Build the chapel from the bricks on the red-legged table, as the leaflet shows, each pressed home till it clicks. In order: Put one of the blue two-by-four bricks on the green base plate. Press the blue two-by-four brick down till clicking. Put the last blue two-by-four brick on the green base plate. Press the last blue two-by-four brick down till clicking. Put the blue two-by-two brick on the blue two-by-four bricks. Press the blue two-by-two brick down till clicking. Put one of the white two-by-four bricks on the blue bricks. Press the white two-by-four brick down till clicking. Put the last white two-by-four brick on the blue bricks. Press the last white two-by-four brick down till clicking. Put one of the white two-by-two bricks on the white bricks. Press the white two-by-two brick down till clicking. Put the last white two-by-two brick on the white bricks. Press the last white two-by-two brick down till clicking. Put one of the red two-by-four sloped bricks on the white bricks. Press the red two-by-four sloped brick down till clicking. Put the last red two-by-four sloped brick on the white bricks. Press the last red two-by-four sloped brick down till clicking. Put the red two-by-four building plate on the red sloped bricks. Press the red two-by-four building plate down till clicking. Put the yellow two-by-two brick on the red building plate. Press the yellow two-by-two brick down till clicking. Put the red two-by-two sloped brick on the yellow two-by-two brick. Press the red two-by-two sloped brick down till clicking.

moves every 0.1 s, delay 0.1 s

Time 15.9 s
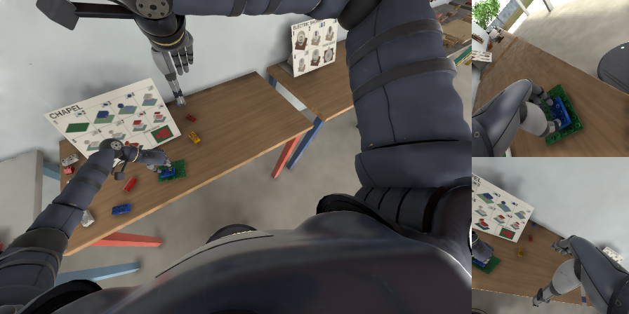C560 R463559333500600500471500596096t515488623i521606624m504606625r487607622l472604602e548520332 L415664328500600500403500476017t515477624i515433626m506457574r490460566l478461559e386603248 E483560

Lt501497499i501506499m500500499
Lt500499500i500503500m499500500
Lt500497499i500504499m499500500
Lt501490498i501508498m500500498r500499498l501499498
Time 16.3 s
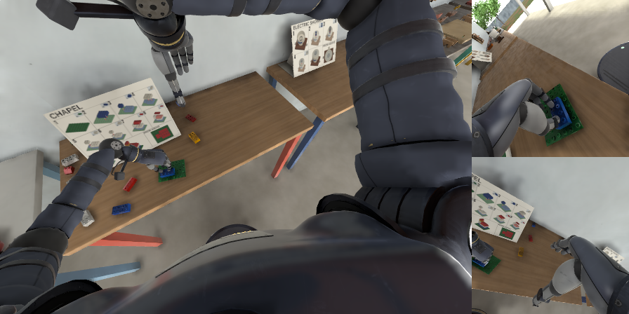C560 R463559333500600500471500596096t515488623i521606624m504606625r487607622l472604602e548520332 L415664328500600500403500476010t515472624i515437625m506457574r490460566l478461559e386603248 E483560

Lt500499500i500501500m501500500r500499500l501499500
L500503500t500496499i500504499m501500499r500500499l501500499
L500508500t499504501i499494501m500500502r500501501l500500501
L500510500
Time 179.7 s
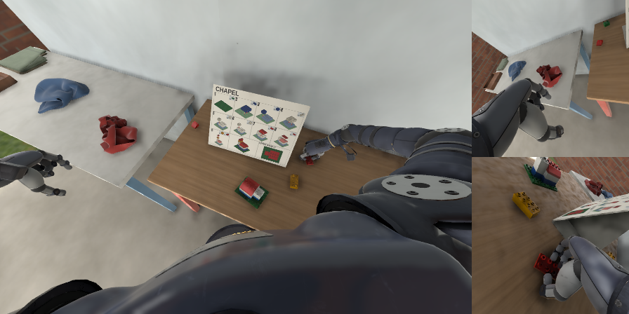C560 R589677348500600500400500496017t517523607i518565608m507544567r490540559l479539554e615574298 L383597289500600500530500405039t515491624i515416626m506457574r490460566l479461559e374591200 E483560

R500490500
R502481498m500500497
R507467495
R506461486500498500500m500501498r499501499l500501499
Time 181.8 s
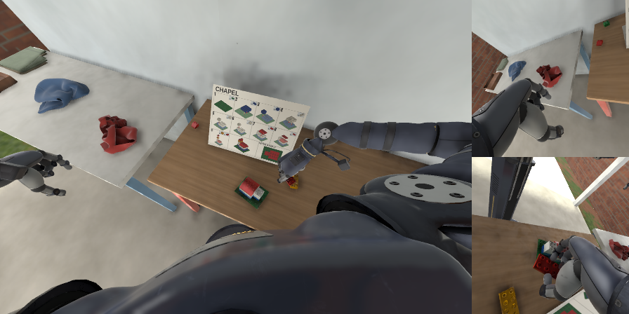C560 R547645310500600500414501449017t517523607i518565608m507545562r490543556l478542550e624558289 L383597289500600500530500405039t515491624i515416626m506457574r490460566l479461559e374591200 E483560

B517500500
B532500500
B543500500
R498502506499500500500 B546500501
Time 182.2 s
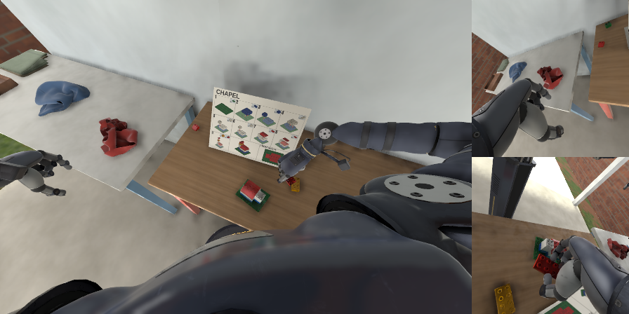C560 R547644311500600501414501449017t517523607i518565608m507545562r490543556l478542550e623558291 L383596290500600501530501405039t515491624i515416626m506457574r490460566l479461559e374591202 E483560

B540500501
B526500500
hold
hold
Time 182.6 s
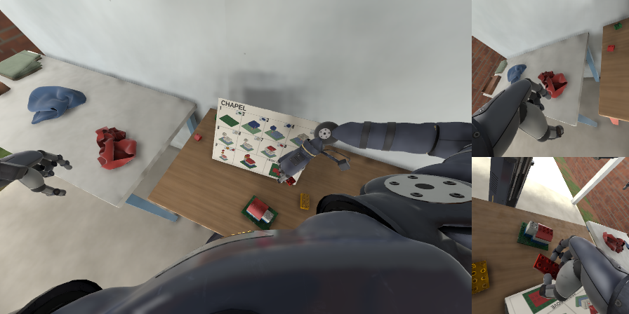C561 R547645309500600499414500449017t517523607i518565608m507545562r490543556l478542550e625558286 L384597289500600499530499405039t515491624i515416626m506457574r490460566l479461559e375590197 E483560

hold
hold
hold
hold
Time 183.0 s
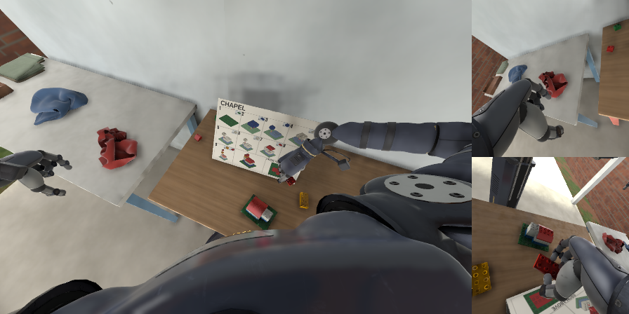C560 R547645310500600500414500449017t517523607i518565608m507545562r490543556l478542550e624558289 L383597289500600500530500405039t515491624i515416626m506457574r490460566l479461559e374591200 E483560

hold
hold
R492498492500497500500
R483498485500495500500
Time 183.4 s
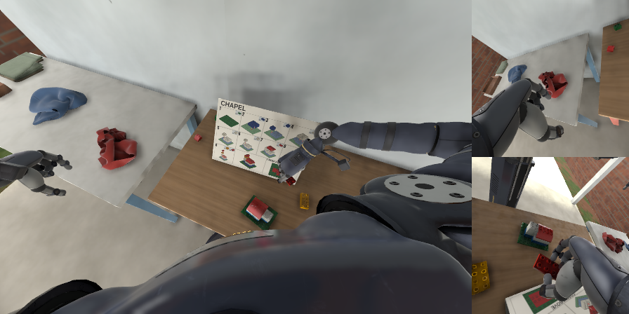C560 R547644310500600500414500448017t517523607i518565608m507545562r490543556l478542550e624559290 L383597289500600500530500405039t515491624i515416626m506457574r490460566l479461559e374591200 E483560

R474501478500492500500
R469504472500489500500
R467507469500488500500
R467509469500489500500
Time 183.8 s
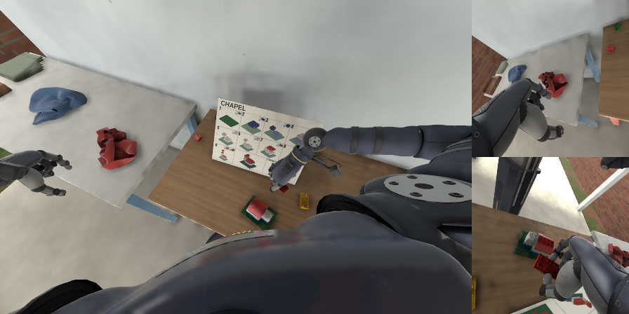C560 R537645300500600500421500439017t517523607i518565608m507545562r490543556l478542550e621564293 L383597289500600500530500405039t515491624i515416626m506457574r490460566l479461559e374591200 E483560

R467512470500489500500
R470514472500490500500
R477514479500492501500
R486513487500495501500
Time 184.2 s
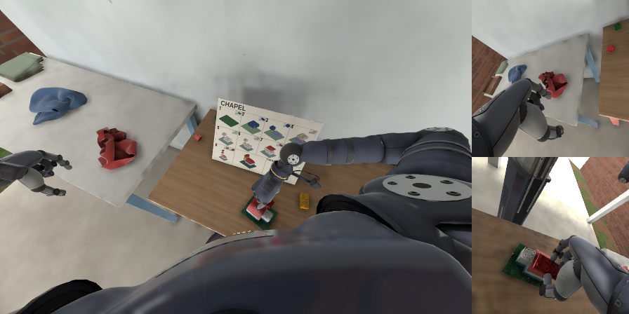C560 R523650287500600500432501427017t517523607i518565608m507545562r490543556l478542550e611578301 L383597289500600500530500405039t515491624i515416626m506457574r490460566l479461559e374591200 E483560

R494508493
R499503498500499500500
R500500500
hold
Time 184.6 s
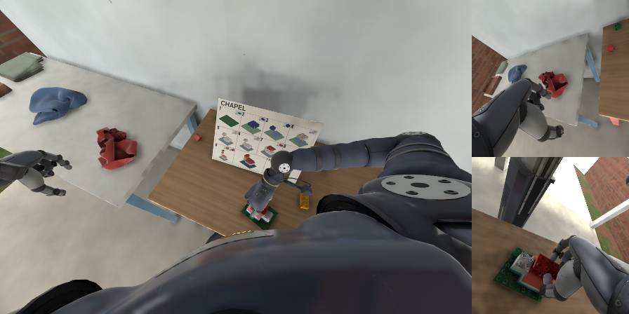C560 R519654284500600500436500423017t517523607i518565608m507545562r490543556l478542550e607583303 L383597289500600500530500405039t515491624i515416626m506457574r490460566l479461559e374591200 E483560

hold
R500500502
R500502504
R500506503499500500500
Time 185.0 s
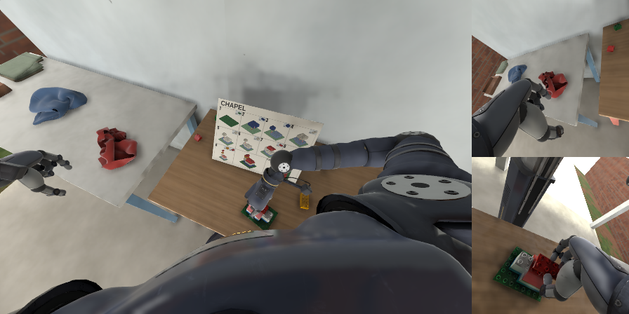C560 R519654285500600501436500423017t517523607i518565608m507545562r490543556l478542550e607583303 L383597289500600500530500405039t515491624i515416626m506457574r490460566l479461559e374591200 E483560

R500509500
R500511500e497502502
R499510500t498502499i501494497
R499507500
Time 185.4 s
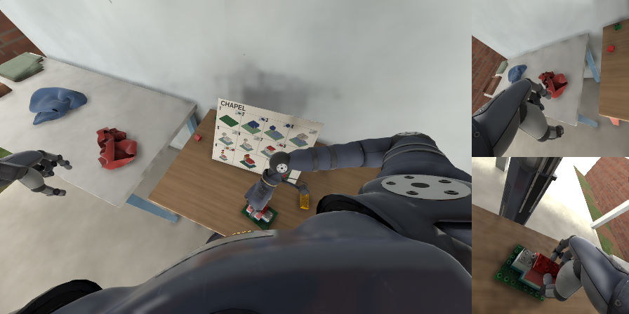C560 R519658285500600500436500423017t517523607i518565608m507545562r490543556l478542550e606584303 L383597289500600500530500405039t515491624i515416626m506457574r490460566l479461559e374591200 E483560

R500505499
R501504500
R501503500
hold
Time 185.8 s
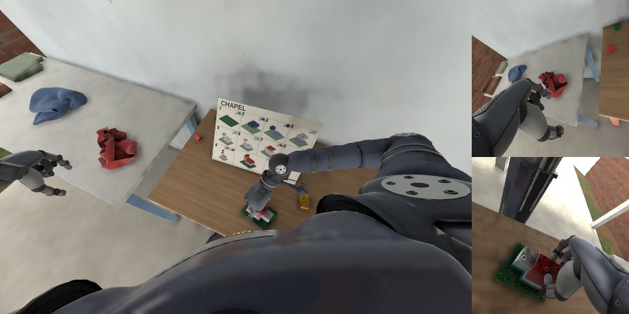C560 R518660285500600500436500423017t516523607i518565608m507545562r490543556l478542550e605585303 L383597289500600500530500405039t515491624i515416626m506457574r490460566l479461559e374591200 E483560

hold
R501501500t500501499i501495498
R501500500i500498500
Rt500499500i500501500
Rt500498500i500502500
R500500500t500496500i500504499
Rt499495500i499504500
Rt500498500i499506500m500499502r500499501l500499501
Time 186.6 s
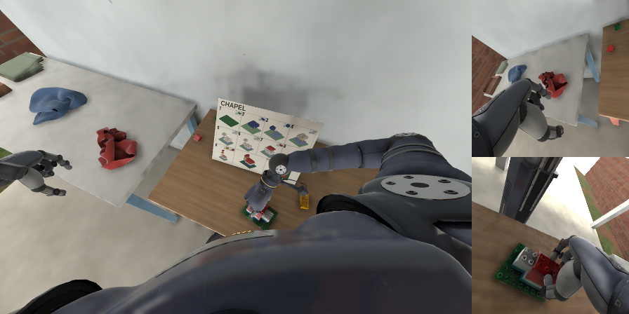C560 R519660285500600500436500423020t516520606i518567608m507545562r490543556l478542550e605585303 L383597289500600500530500405039t515491624i515416626m506457574r490460566l479461559e374591200 E483560

R500499500t500501500m500499506r500499502l501497503
R500495500t501502500m500498507r500498506l500499504
R500491501t501504500i500495500m500500509r500498509l501498508
R500492503t502511500i501488500r500499508
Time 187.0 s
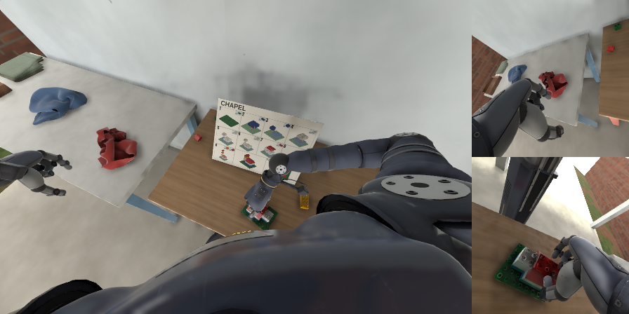C560 R519659285500600500436500423024t516519606i517573608m507543568r490541558l478540553e606585303 L383597289500600500530500405039t515491624i515416626m506457574r490460566l479461559e374591200 E483560

R501495504500499500500t501512500i501488500
Rt501510500i501495500
R500500501500499500500i501495500
Rt500504500
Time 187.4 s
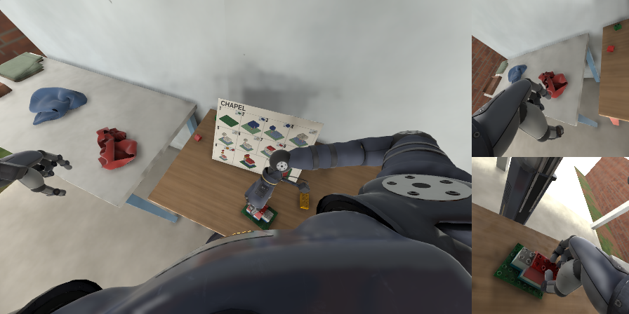C560 R519657286500600500437500423006t517532607i518562608m507544574r490540566l479539560e606584304 L383597289500600500530500405039t515491624i515416626m506457574r490460566l479461559e374591200 E483560

Rt500498499i500498499
R500503499t500499498i500495498m500500499r500500499l500501499
R500507499t500502500i500499500m500500501r500499500l500501500
R500510500t500502499i500497499m499500500r500500499
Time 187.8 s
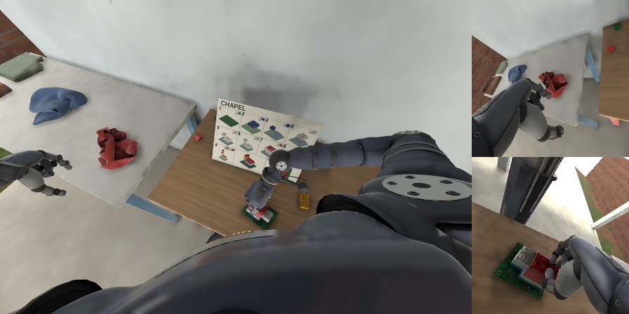C560 R519657286500600500437500422003t517532606i518558607m507544573r490540566l479539559e606584304 L383597289500600500530500405039t515491624i515416626m506457574r490460566l479461559e374591200 E483560

R500511500t501506498i501495498m500500497r500500497l500500498
R501515500t501506498i501494498l501500497
R502517501m500500497r500500497
R504518503i500498501m500500497r500500497l501501498
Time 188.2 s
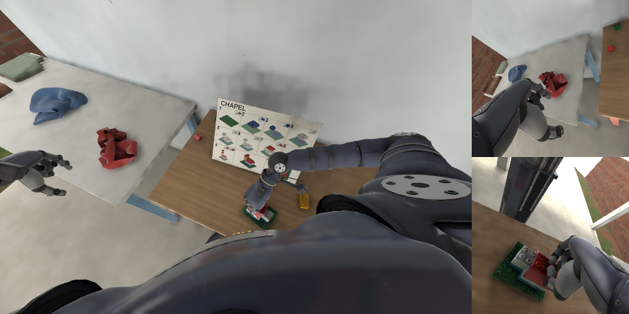C560 R518660286499600500437499422000t518539602i520553603m507544571r490540563l479539557e605585304 L383597290500600500530500405039t515491624i515416626m506457574r490460566l479461559e375591200 E483560

R504519503t501500503i500500503m500500497l500500498
Rm500500497r500500497l500500498
Ri499500505m500500497l500500498
Rm500500497r500501497l500501498
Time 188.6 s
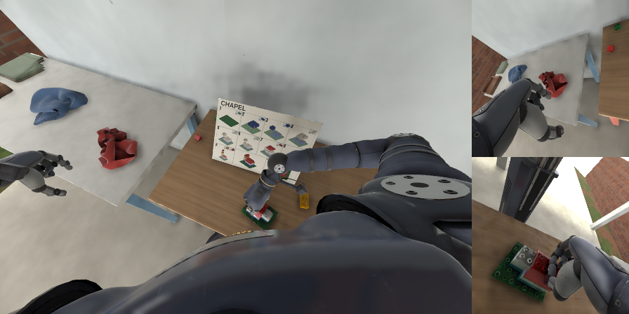C560 R518661286499600500437499422000t518540599i520552601m507544567r490540560l479540554e605586304 L383597290500600500530500405039t515491624i515416626m506457574r490460566l479461559e375591201 E483560

Rm500500497l500501498
R504516503i499500504
R504507503t500498505i499501504m500500501r500500501l501499501
R504496503t500496506i499505505m500500504r500500504l500500503
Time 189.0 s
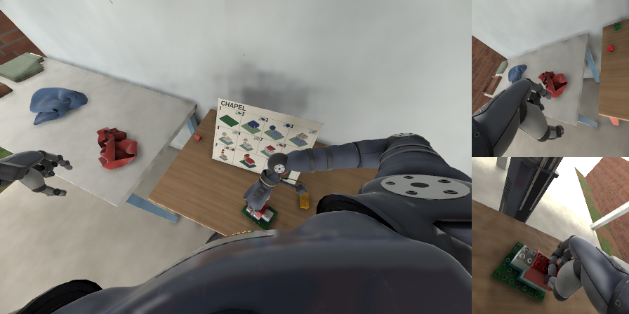C560 R518661286499600500437499422000t518540599i520552601m507544564r490541558l478541552e605586304 L383597290500600500530500405039t515491624i515416626m506457574r490460566l479461559e375591201 E483560

R504486503t500493506i498508506m500498507r500499504l500499504
R502478501t500492504i498509504m500500508r500499507
R500473499t499487502i498514502
R499474499t498481502i498519501r500501503l500500502
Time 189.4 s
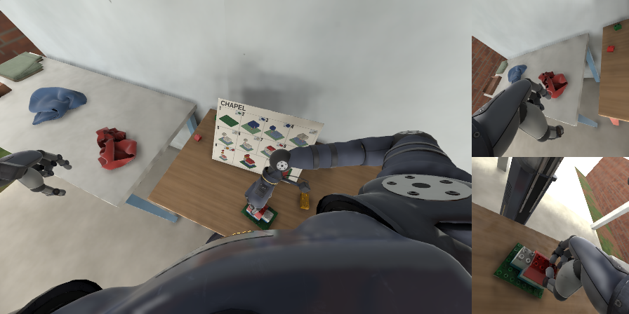C560 R519655286500600500437500422002t518534606i518560607m507543571r490540563l478540556e606583303 L383596289500600500530500405039t515491624i515416626m506457574r490460566l479461559e374590200 E483560

R500484500i498515501m500500502r500501501
Rl500500502
R500500501
Rt500499500i500501500
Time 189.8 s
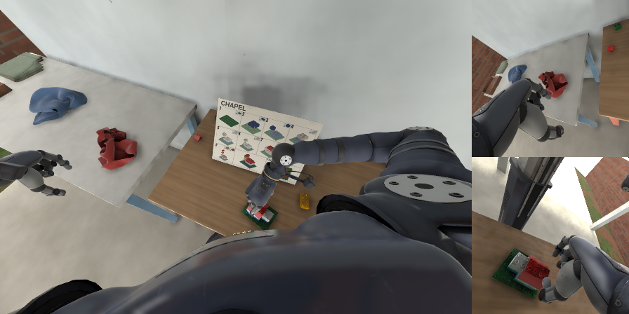C560 R519648286500600500437500422031t516515608i516579609m507543575r490541566l478540558e608580304 L383597289500600500530500405039t515491624i515416626m506457574r490460566l479461559e374591200 E483560

hold
Rt500498504i499503505
Rt502491512i499511513
Rt502483514i499520514l501500501
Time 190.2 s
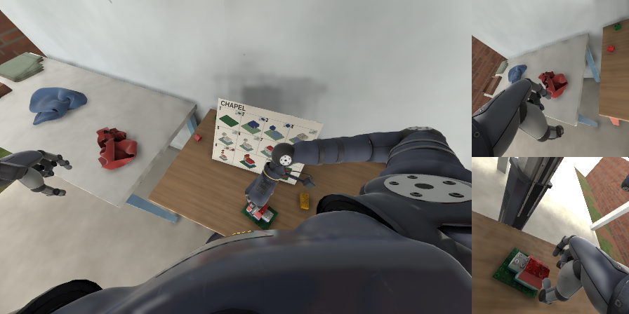C560 R519648286500600500437500422032t516514609i515580610m507543575r490541566l478540559e608580304 L383597289500600500530500405039t515491624i515416626m506457574r490460566l479461559e374591200 E483560

Rt497479510i500518509
Rt499483504i501513502
Rt500490500
Rt500496499
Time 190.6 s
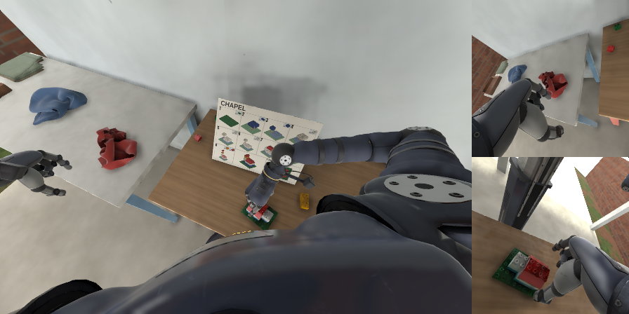C560 R519648286500600500437500422066t515492624i515603624m507543575r490541566l479540560e607580304 L383597289500600500530500405039t515491624i515416626m506457574r490460566l479461559e374591200 E483560

Ri500501500
hold
Re501505496
Re502512489
